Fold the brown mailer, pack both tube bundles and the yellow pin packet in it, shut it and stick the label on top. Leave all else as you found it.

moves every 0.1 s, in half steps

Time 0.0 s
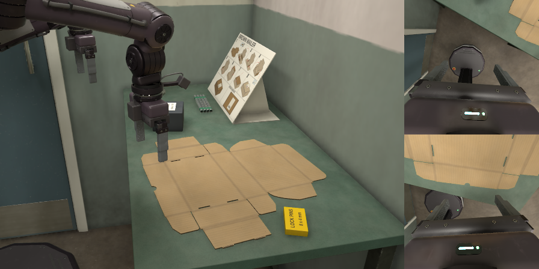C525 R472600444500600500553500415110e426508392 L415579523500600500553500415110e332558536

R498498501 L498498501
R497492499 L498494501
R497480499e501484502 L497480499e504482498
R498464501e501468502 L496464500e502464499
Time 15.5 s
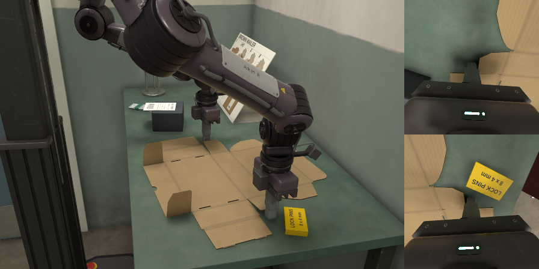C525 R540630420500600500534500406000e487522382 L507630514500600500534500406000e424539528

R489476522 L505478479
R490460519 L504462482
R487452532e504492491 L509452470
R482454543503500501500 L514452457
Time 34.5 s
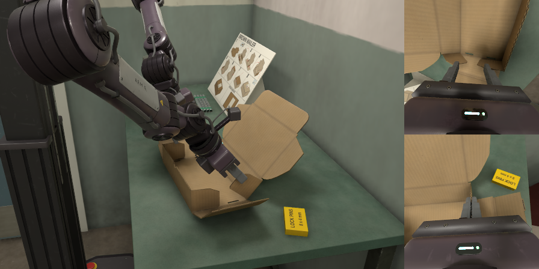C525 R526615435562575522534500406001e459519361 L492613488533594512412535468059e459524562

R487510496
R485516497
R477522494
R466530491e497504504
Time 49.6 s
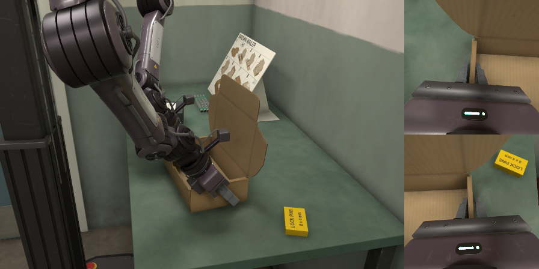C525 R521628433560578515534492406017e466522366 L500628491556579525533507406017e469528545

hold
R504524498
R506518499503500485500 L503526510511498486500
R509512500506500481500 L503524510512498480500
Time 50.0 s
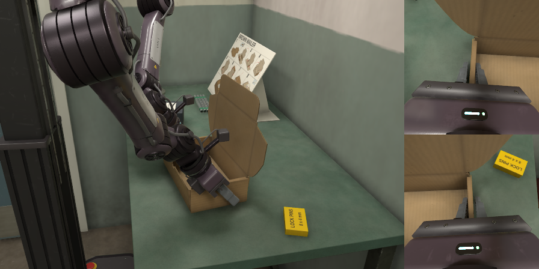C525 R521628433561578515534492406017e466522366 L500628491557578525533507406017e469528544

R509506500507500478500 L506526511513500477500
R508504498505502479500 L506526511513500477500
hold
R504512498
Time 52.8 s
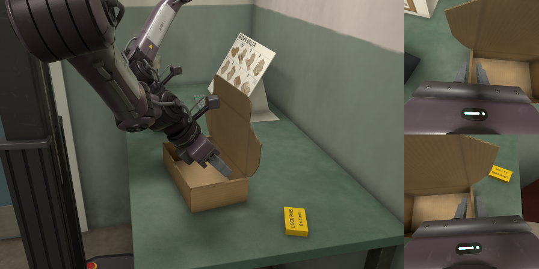C525 R515607432562576522534500406022e463510354 L495607488562575522533500406022e483518544

R496502502e508500503 L496502500
R494502501
L496502502
hold
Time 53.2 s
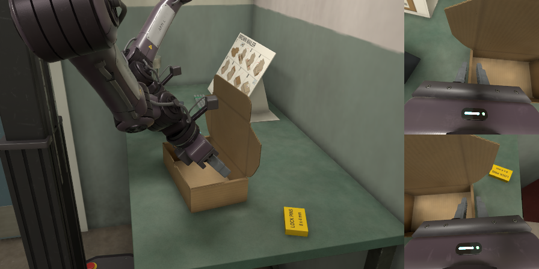C525 R515607432562575522534500406022e464510354 L494607488562575522533500406022e483518544

hold
hold
R501500472492490506540 L480500544498506510540
R505502445482478514540 L462502587498512522540
R515502443479472516540 L455502604497514524540
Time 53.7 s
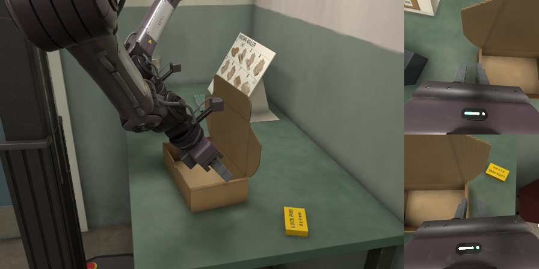C525 R515607427558578522539497408022e465505350 L492607495558579520530501405022e480514555

R523504450481472515540 L454500603498514522540
R532504454482472514540 L453498601498514522540
R538508456482472514540 L451496597498516522527e398440612
R543510462481472515531 L449496596497516520500e379436601
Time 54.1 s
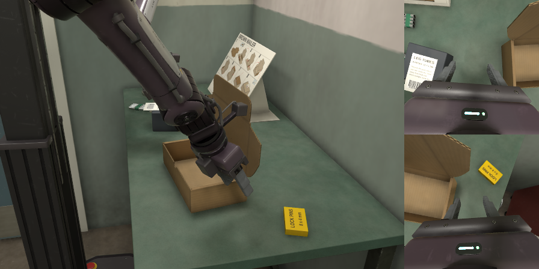C525 R523609415543588521560489421060e469497347 L481607519544589511517504402081e464502580

R548508466482472514500 L448496599497516520500e380424582
R549508472483470515500 L446496600499518521500e390418562
R551510476483470515500 L448498599499518521500
R553514481483470515500 L448500599499518521500
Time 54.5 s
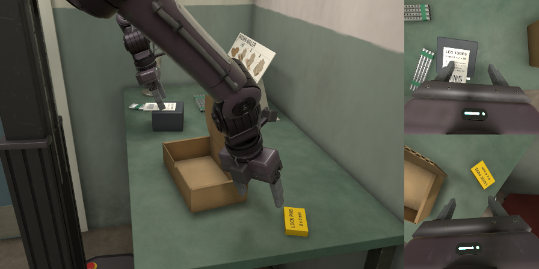C525 R534611409529594517578487438077e476497350 L470606541531595505503504400081e441485595

R555516485485470515500 L451500600498518519500
R556514491485472515500 L451506600499520521500
R555514496485472515500 L455512600499520521500
R549516508485470515500 L464522600499520521500
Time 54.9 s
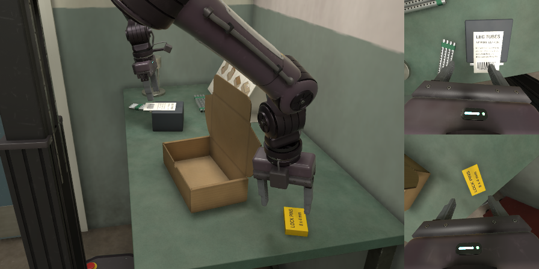C525 R547614406515598511590491458077e488502361 L460607563516599501488503401081e430472597

R543516518483470515500 L473532600501520520500
R533516533483470515500 L490548593501520520500
R520514539485474515500 L501556580500518518500
R508510525491484509500 L506538546501510511500
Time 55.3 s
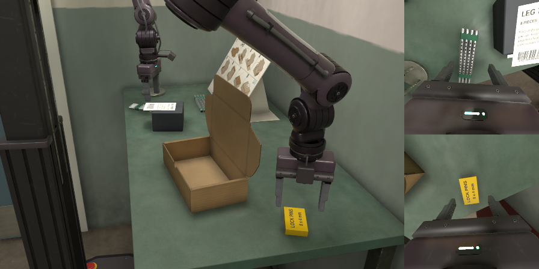C525 R554618413501600501598499480077e502505379 L457617583502600499473500404081e435476597

R501502506
hold
R495498494 L495496494
hold
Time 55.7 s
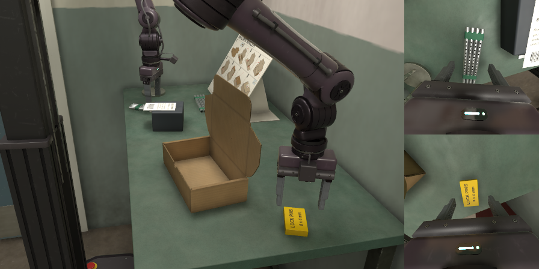C525 R555618414500600500598500482077e503506381 L457619585500600500472500404081e436477597

hold
L503500501
R502498499 L504500498
L501498497
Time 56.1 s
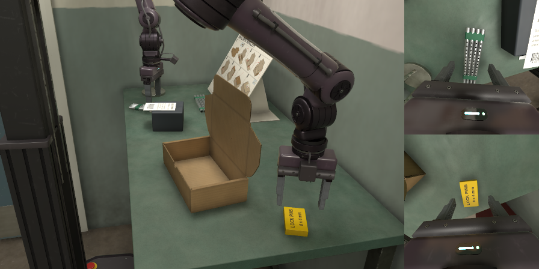C525 R555618414500600500598500482077e503506382 L457619585500600500472500404081e436477597

hold
hold
hold
L493518499494502485500
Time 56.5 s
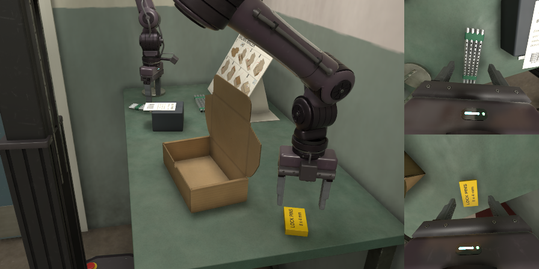C525 R555618414500600500598500482077e503506382 L458619585500600500472500404081e436477597

L488536499492504471481
L484548499492504472500
L489550501494502480500
L495532498
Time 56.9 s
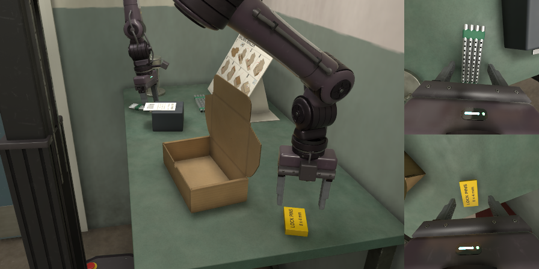C525 R555618414500600500598500482077e503506382 L456627585517598494469500405078e438485595

L499510498500500496500
hold
L496498497500500500460
L496498497501500502460
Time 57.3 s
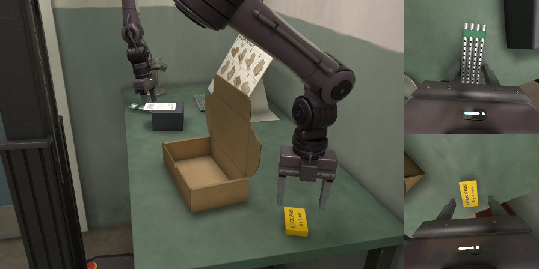C525 R555618414500600500598500482077e503506382 L456630585520598494469500405048e438487595

L496498497500500500460
L499498498500500500490
L498492496500500500490
L500456491500502500490
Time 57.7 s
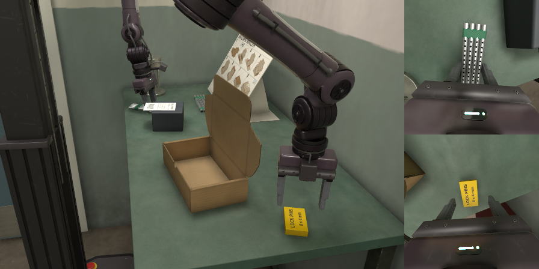C525 R555618414500600500598500482077e503506382 L455630585520598493469500405047e438486595

L502420478501506502500
L506414452501518502500
L508428424500530500500
L512440410500532500500
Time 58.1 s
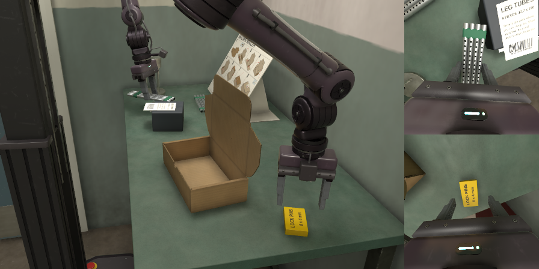C525 R555618414500600500598500482077e503506382 L456615578518598492460500408047e430472597

L519448389495536498500
L521456372491542500500
L523462393497534499500
L526468399500526500500
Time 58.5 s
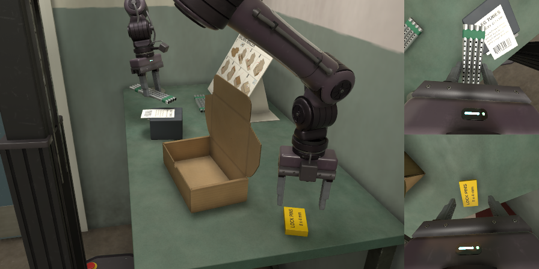C525 R555618414500600500598500482077e503506382 L460605557515598488440500420048e429471598

L528472402500524500500
L531476403497524499500e547534496
L531480403497524499500
L534482401499522498500
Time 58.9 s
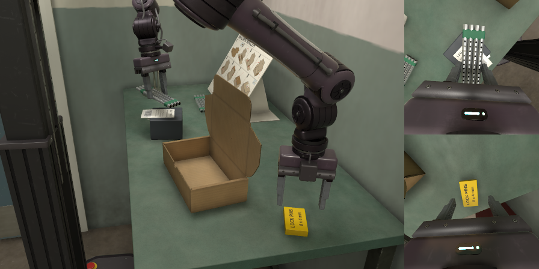C525 R555618414500600500598500482077e503506382 L468599533513598485424500435048e438478597

L532484398500522500500
L535486398500520500500
L536490400499518498500e592556459
Re507496505 L537492402499516498500e597554448
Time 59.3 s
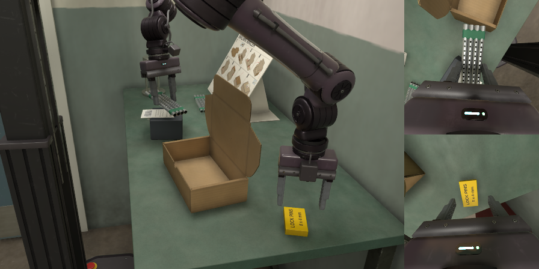C525 R555618414500600500598500482077e503506382 L476596511511598483415500448047e456490590

L538494404500514500500
L540498403498514501500
L539502401498514501500
L537506402499514498500
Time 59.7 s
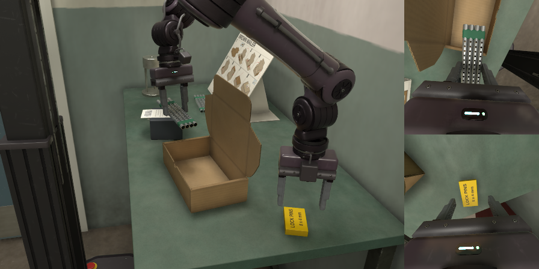C525 R555618414500600500598500482077e503505381 L485597490508598481410500457047e474502575

L539512405499512498500e564534410
L541522409500510500500e556530408
L541532414500508500500e542530408
L536546418500506500500e530530410
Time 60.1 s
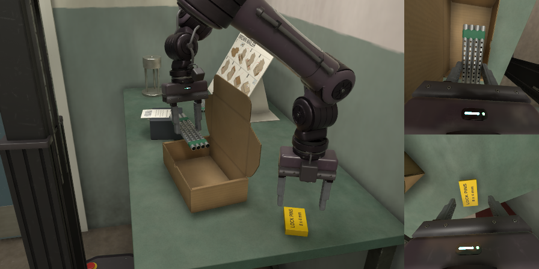C525 R555618414500600500598500482077e503505381 L494602469507598481406500465047e486509555

L536550430499506498500e520524417
L520532460
hold
hold
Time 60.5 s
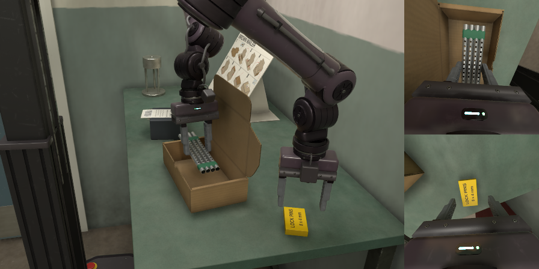C525 R555618413500600500598500482077e503505381 L499610459507598481406500467047e488513543

hold
hold
hold
hold
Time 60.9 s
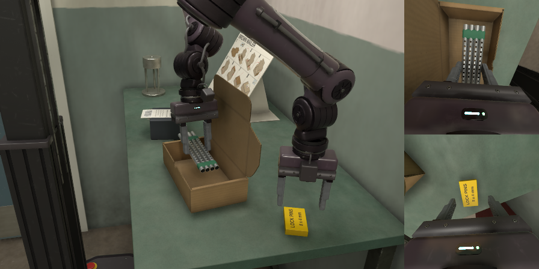C525 R555618414500600500598500482077e503505381 L499609459507598480406500467047e488513544

L496496502
L496496502
hold
hold
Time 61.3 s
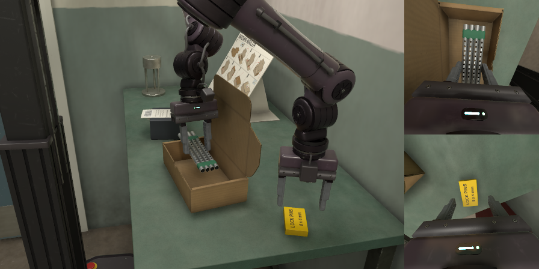C525 R555618414500600500598500482077e503505381 L499609459507598480406500467047e488513544

hold
L499532503
L499568503
L497580504
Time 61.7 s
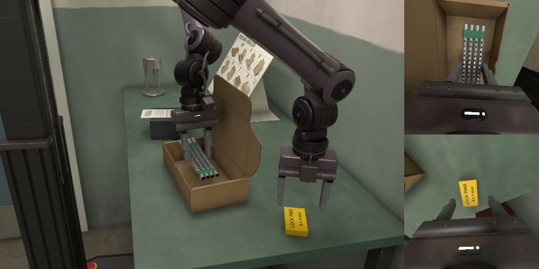C525 R555618414500600500598500482077e503505381 L499617459507598480406500467047e487515542

L500572504500500500500
L499552503
L499530503500500500514
L497512504
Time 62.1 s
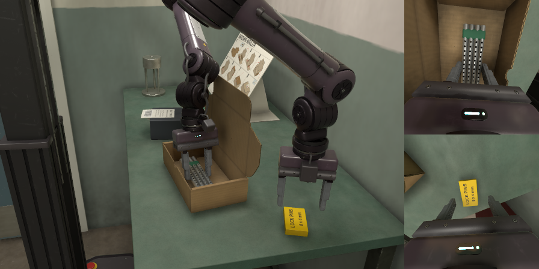C525 R555618414500600500598500482077e503505381 L500629459507598480405500467048e484519537

hold
hold
hold
hold
hold
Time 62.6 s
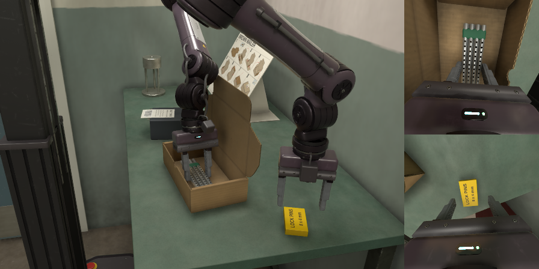C525 R555618414500600500598500482077e503505381 L500629459507598479406500467047e484519537

hold
hold
hold
hold
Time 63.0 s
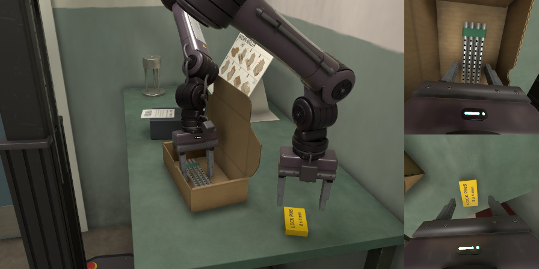C525 R555618414500600500598500482077e503505381 L499630460507598481405500467061e484519537

hold
hold
L498454501e515480517
L496410505500500500517e523466535
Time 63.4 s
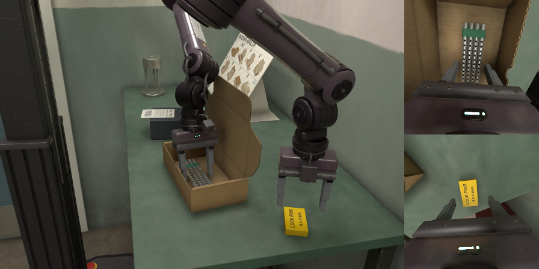C525 R555618414500600500598500482077e503505381 L499629460506598481406500467061e485518538

L490404523e514464553
L477422546500502500500e503468566
L465446572e490470580
L457466590501504502500e477468586
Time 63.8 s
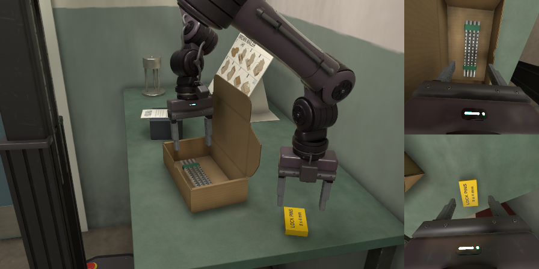C525 R555618414500600500598500482077e503505381 L496610466507598480405500468077e486511553

L456476602503504501500e467462589
L463480603502504499500e462458587
L471482605500504500500e457450586
L478482606501504502500
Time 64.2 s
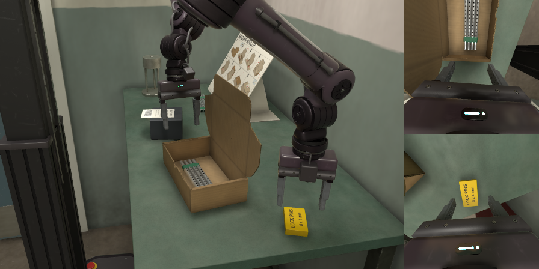C525 R555618414500600500598500482077e503505381 L488605488506598481404500471078e477501573

L487484606
L492488606503504501500
L499492606
L506496607502504499500
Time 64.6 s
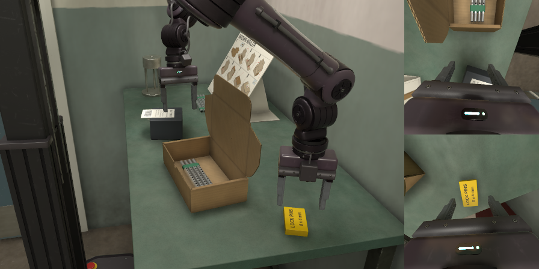C525 R555618414500600500598500482077e503505382 L486602515504598482404500473078e464490587

L511498607502504499500
L515502607503504501500e461462525
L519506605e473468517
L520510604503502501500
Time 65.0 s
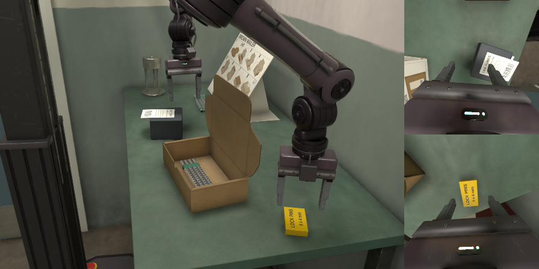C525 R555618414500600500598500482077e503505382 L490602538504599483403500476078e454481594

L522514603503504501500
L522516603
L521518602503502501500
L521522602503504501500
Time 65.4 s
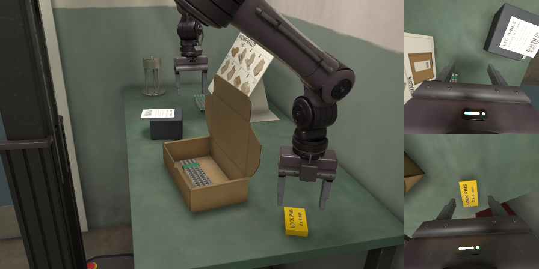C525 R555618414500600500598500482077e503505381 L495606561503599485402499478078e450479595

L523524601502504499500
L522526599504502498500
L521530597504502500500e534516487
L519532598503504501500e544520481
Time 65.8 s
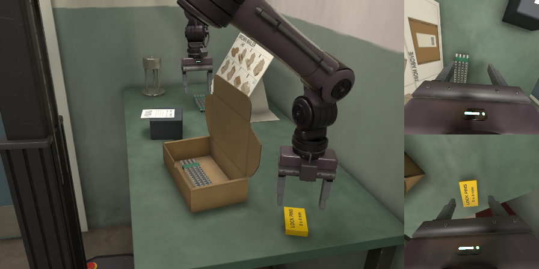C525 R555618414500600500598500482077e503505381 L500612584502599486402500481078e454482593

L520532600503504501500e546532476
L516530591504502500500
L508516554
L503502519
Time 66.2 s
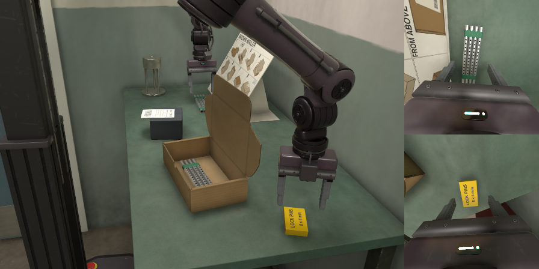C525 R555618414500600500598500482077e503505381 L504619602502599487401499483078e461488589

hold
hold
L496498497
hold
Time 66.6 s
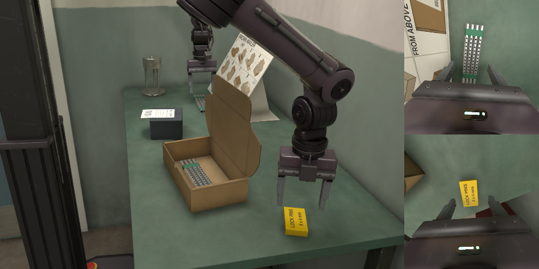C525 R555618414500600500598500482077e503505381 L504618602502599488402500483078e461488589

hold
L495498496
L495498496
hold
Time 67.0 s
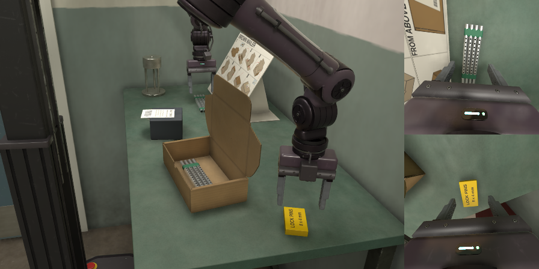C525 R555618414500600500598500482077e503505381 L504619602502599488402500483078e461488589

hold
L502524495500504500500
L503550494500506500484
L503554492
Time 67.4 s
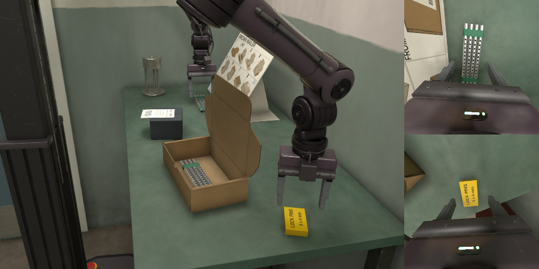C525 R555618414500600500598500482077e503505381 L504624601502599488401500485078e464493586

L501540497
L498522496
hold
hold
